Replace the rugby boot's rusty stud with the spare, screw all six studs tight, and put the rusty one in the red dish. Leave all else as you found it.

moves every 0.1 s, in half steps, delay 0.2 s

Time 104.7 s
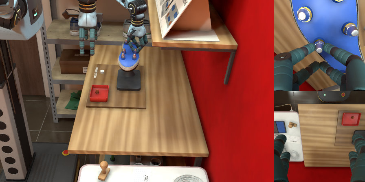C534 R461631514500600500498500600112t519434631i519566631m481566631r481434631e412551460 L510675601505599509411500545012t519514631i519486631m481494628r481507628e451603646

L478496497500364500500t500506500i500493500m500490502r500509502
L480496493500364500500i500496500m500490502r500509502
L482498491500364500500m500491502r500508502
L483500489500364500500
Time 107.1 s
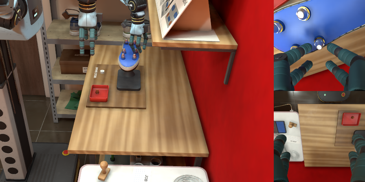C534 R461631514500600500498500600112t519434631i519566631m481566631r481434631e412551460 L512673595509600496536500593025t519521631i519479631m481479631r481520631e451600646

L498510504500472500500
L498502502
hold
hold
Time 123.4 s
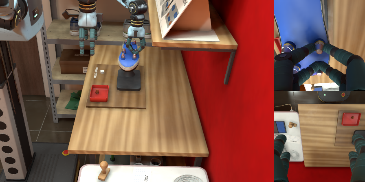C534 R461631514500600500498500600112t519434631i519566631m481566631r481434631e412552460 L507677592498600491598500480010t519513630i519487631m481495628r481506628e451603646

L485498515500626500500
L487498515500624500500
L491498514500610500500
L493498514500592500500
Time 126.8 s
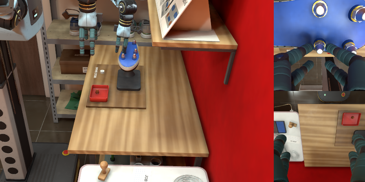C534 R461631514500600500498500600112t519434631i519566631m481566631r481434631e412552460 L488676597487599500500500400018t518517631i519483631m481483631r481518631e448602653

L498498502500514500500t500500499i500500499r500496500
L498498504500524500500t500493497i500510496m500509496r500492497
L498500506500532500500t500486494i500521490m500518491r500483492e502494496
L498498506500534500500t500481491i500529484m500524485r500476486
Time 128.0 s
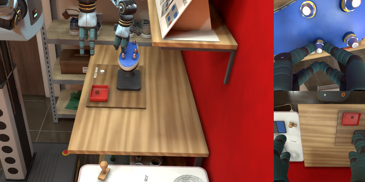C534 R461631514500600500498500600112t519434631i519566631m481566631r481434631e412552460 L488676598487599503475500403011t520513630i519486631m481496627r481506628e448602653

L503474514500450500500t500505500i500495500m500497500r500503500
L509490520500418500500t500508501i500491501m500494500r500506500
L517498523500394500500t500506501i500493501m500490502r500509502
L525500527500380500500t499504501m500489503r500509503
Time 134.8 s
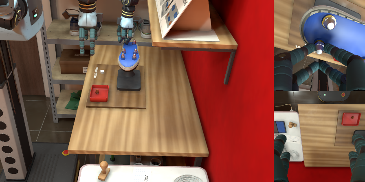C534 R461631515500600500498500600112t519434631i519566631m481566631r481434631e412552460 L491676622487599497524501403012t519514631i519486630m481493628r481506628e438600667

L505498518500636500500
L509498516500636500500
L511498513500636500500
L515498511500636500500
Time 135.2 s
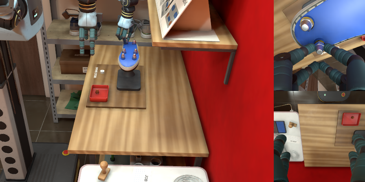C534 R461631515500600500498500600112t519434631i519566631m481566631r481434631e412552460 L491676626489599508446500416012t519514631i519486630m481493628r481506628e439600667

L516498507500636500500e496492502
L516498503500636500500e498490502
L516498499500626500500
L514498497500610500500
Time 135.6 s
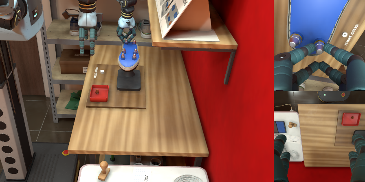C534 R461631515500600500498500600112t519434631i519566631m481566631r481434631e412552460 L494676628498599513402500482012t519514631i519486630m481493628r481506628e439600667

L508498498500580500500
L504498498500544500500
hold
hold
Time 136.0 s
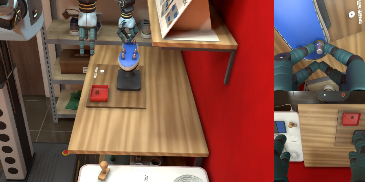C534 R461631515500600500498500600112t519434631i519566631m481566631r481434631e412552460 L497676627506599512409500542012t519514631i519486630m481493628r481506628e438599668

hold
hold
L494498502500474498500t500495499i500507498m500503499r500497499
L490498502500444498500t500501500i500501500m500499500r500499500
L486498503500408500500t500502500i500498500m500498500r500502500
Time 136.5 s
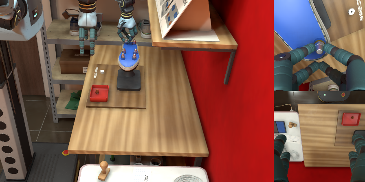C534 R461631515500600500498500600112t519434631i519566631m481566631r481434631e412552460 L497676627506599512410500544012t519514631i519486630m481493628r481506628e437599668

L482500501500384500500t500504500i500496500m500496500r500504500
L480500499500368500500t500505500i500494500m500493501r500509501e510502492
L480498495500362500500t500505500m500491502r500511502e508502494
L480498491500360500500t500502500m500492502r500509502e506502494
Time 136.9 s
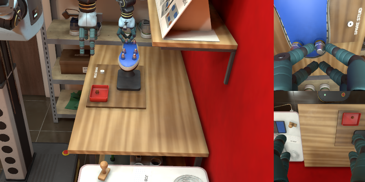C534 R461631515500600500498500600112t519434631i519566631m481566631r481434631e412552460 L495676628501599514400500501017t519517631i519484631m481491628r481507628e438599667

L481498487500360500500i500499500m500494502r500507502e504506496
L485498485500360500500e502506498
L489500483500360500500m500497501e500504500
L493500482500360500500
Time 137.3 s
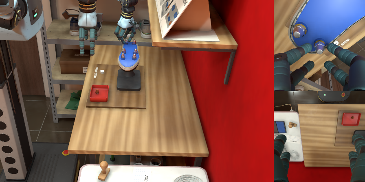C534 R461631514500600500498500600112t519434631i519566631m481566631r481434631e412551460 L492676626490599509432500426025t519521631i519479631m481482630r481518630e439600667

L497498482500360500500
L501498482500360500500
L505498482500360500500
L507500484500360500500e494498508
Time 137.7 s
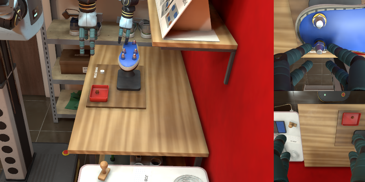C534 R461631515500600500498500600112t519434631i519566631m481566631r481434631e412551460 L491676623487599499510501400025t519521631i519479631m481479631r481520631e438600667

L511498485500360500500e490498508
L513498489500360500500e490494510
L516498493498360500500e494494508
L518498499500360500500
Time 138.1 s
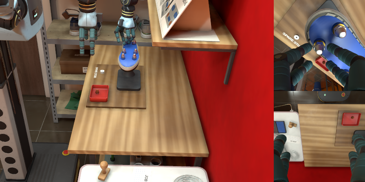C534 R461631515500600500498500600112t519434631i519566631m481566631r481434631e412552460 L492676620492599490581501441025t519521631i519479631m481479631r481520631e437601669

L518498501500364500500
L514498503500380500500
L510498504500404500500
L504498504500440500500
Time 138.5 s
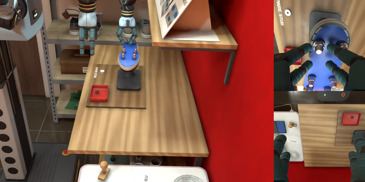C534 R461631515500600500498500600112t519434631i519566631m481566631r481434631e412552460 L496676619502599487598501520025t519521631i519479631m481479631r481520631e436599670

hold
hold
hold
hold
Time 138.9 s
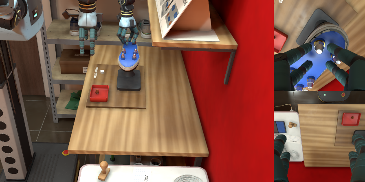C534 R461631515500600500498500600112t519434631i519566631m481566631r481434631e412552460 L498676620507599489580501560025t519521631i519479631m481479631r481520631e435599671

L500500500500492498500t500495500i500505500m500505500r500495500
L500500500500486498500
Lt500495500i500505500m500505500r500495500
L498498498500498500500t500495500i500505500m500505500r500495500
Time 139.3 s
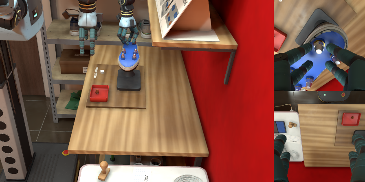C534 R461631515500600500498500600112t519434631i519566631m481566631r481434631e412552460 L498676620508599489578500562021t519518631i519481631m481481631r481518631e435599671

L496498498500522500500t500496500i500505500m500505500r500496500
L492498496500548500500t500497498i500505498m500504498r500496498
L486498495500586500500t500494497i500510495m500508496r500492496
L482500495500614500500t500491496i500515493m500511494r500488494e506502496
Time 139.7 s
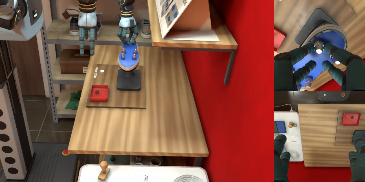C534 R461631515500600500498500600112t519434631i519566631m481566631r481434631e412552460 L498676620508599489580500559014t519514632i519484632m481487631r481513631e435599671

L480498497500634500500t500492497i500514494m500509496e510502490
L478498501500640500500t500491497i500514495m500507498e510502490
L478498505500644500500i500514494m500506498r500494498e511504487
L480498509500644500500e513504485
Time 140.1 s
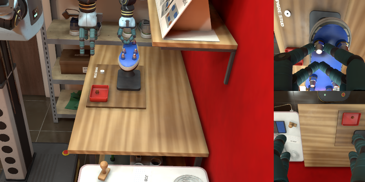C534 R461631514500600500498500600112t519434631i519566631m481566631r481434631e412552460 L495676619499599486600500496012t519514630i519485631m481493627r481506627e436600670

L483498513500644500500e513502485
L487498517500644500500e509502488
L491498518500644500500e513500485
L495498520500642500500e509498488
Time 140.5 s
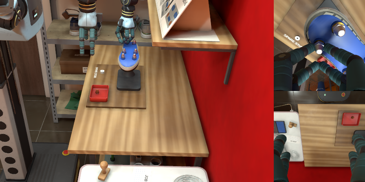C534 R461631514500600500498500600112t519434631i519566631m481566631r481434631e412552460 L492676621489599492562500422012t519513631i519486631m481494628r481506628e437600668

L499498520500642500500e508496490
L503498520500642500500
L507498518500644500500
L511498515500644500500
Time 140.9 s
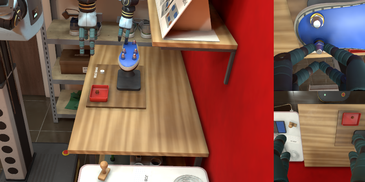C534 R461631514500600500498500600112t519434631i519566631m481566631r481434631e412552460 L491676624486599503482500402012t519514631i519486631m481494628r481506628e439600667

L515498513500644500500
L516498509500644500500
L518498505500642498500e496494506
L518498501500640498500e496492504
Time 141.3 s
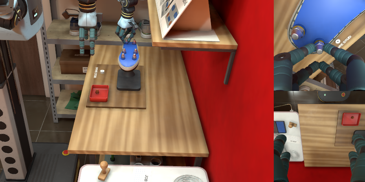C534 R461631515500600500498500600112t519434631i519566631m481566631r481434631e412551461 L493676627493599512413500450012t519514631i519486630m481494628r481506628e439600666

L516498497500622500500e496494504
L512498497500598500500e496494504
L508498498500562500500
hold
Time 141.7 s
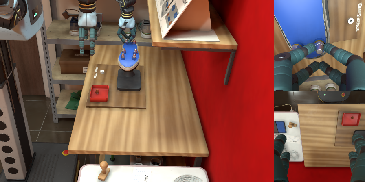C534 R461631515500600500498500600112t519434631i519566631m481566631r481434631e412551461 L496676628504599513404500527012t519514631i519486630m481494628r481506628e438599667

L500498498
hold
hold
L494498500500472500500t500495499i500507498m500503499r500497499
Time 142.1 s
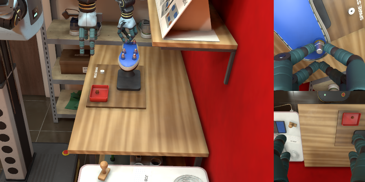C534 R461631515500600500498500600112t519434631i519566631m481566631r481434631e412551461 L497676627506599512411500546012t519514631i519486630m481494628r481506628e438598668

L490498502500444498500t500499500i500499500m500501500r500501500
L486498503500408498500t500502500i500498500m500498500r500502500
L482498501500382498500t500504500i500496500m500496500r500504500
L480500497500366500500i500496500m500496500r500504500
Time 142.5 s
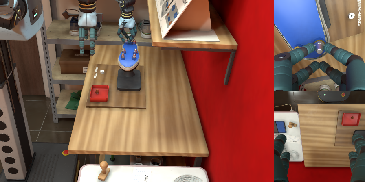C534 R461631515500600500498500600112t519434631i519566631m481566631r481434631e412551461 L496676628504599513404500527014t519515631i519485631m481493628r481507628e438599668

L480500493500360500500t500502500r500503500
L480500491500360500500t500501499i500500499m500498500e508502494
L481498489500358500500i500501500m500496501r500504501
L485498485500358500500i500500501m500494502r500506502
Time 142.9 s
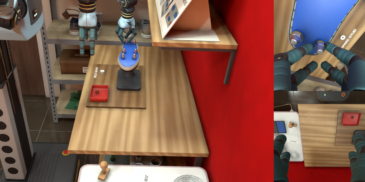C534 R461631514500600500498500600112t519434631i519566631m481566631r481434631e412551461 L493676627494599512413500451021t519519631i519481631m481489628r481511628e439600667

L489498483500360500500m500494502r500506502
L493498482500360500500t500500501m500495502r500505502
L497498480500360500500i500499500
L501500482500358500500m500498501r500502501e496498506
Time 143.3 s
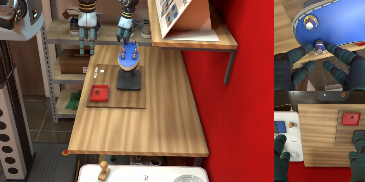C534 R461631515500600500498500600112t519434631i519566631m481566631r481434631e412552460 L491676624487599503479500402022t519519630i519481631m481484630r481516630e439600666

L505500482500358500500
L509498484500358500500m500499500r500501500
L511496487500360500500
L513498489500360500500
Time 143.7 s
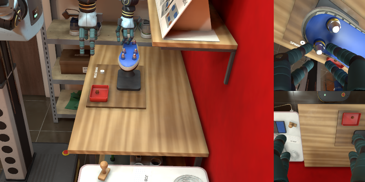C534 R461631515500600500498500600112t519434631i519566631m481566631r481434631e412552460 L492676621489599492560501420022t519519631i519480631m481481631r481519631e438601668

L516500493500360500500
L516500497500360500500
L516498501500362500500e496492506
L514498503500380500500e494488504
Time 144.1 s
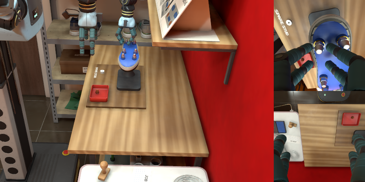C534 R461631515500600500498500600112t519434631i519566631m481566631r481434631e412552460 L495676619498599487600501491022t519519631i519480631m481481631r481519631e436601670

L510498506500404498500e498490502
L506500504500440498500
L502498502
hold
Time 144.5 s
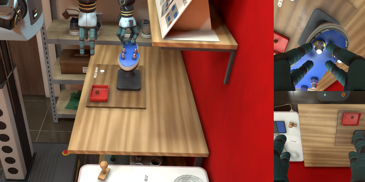C534 R461631515500600500498500600112t519434631i519566631m481566631r481434631e412552460 L497676620507599489583500556022t519519631i519480631m481481631r481519631e435599671

hold
hold
L498498500500492502500t500494500i500506500m500505500r500495500
L498498500498486502500
L498498500498486500500t500494500i500506500m500505500r500495500
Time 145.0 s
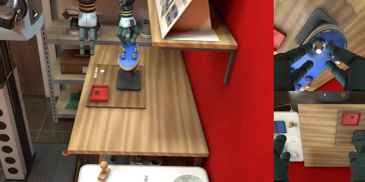C534 R461631515500600500498500600112t519434631i519566631m481566631r481434631e412551460 L498676620508599489578500562022t519519631i519480631m481481631r481519631e435599671

L496498500500496500500t500498499i500502499m500501499r500499499
L494498498500520500500t500495498i500507497m500506498r500495498
L492498494500550500500t500491496i500512495m500510496r500490496
L486498495500586500500t500489496i500515494m500513495r500487495
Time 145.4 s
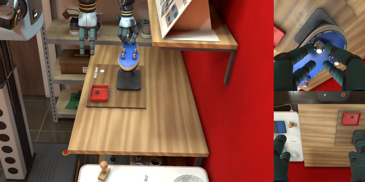C534 R461631515500600500498500600112t519434631i519566631m481566631r481434631e412551460 L498676620509599489574501567014t519515632i519485632m481486631r481514631e435599671

L482498495500616500500t500490496m500509496
L478498497500634500500t500490496i500515494m500506497
L478498499500642500500e510502490
L478498505500644498500e511502487
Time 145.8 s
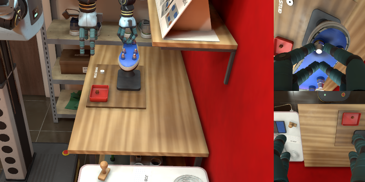C534 R461631515500600500498500600112t519434631i519566631m481566631r481434631e412551460 L496676619503599487596501530011t519513631i519486631m481494628r481506628e435600671

L478498509500644500500e513500485
L481498513500644500500e513500485
L485498515500644500500e513498485
L489498519500646500500
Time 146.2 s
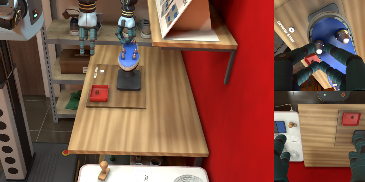C534 R461631514500600500498500600112t519434631i519566631m481566631r481434631e412551460 L493676620492599489585501447011t519513631i519486631m481494628r481506628e437601669

L493498520500646500500
L497498520500644500500
L501498520500644500500
L507498518500644500500
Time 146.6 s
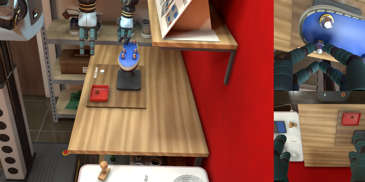C534 R461631514500600500498500600112t519434631i519566631m481566631r481434631e412552460 L491676623486599499514501401011t519513631i519486631m481494628r481506628e438600667

L509498518500644500500e506494496
L513498513500644500500e502490498
L516498509500644500500e498490502
L518498505500644500500e496494504
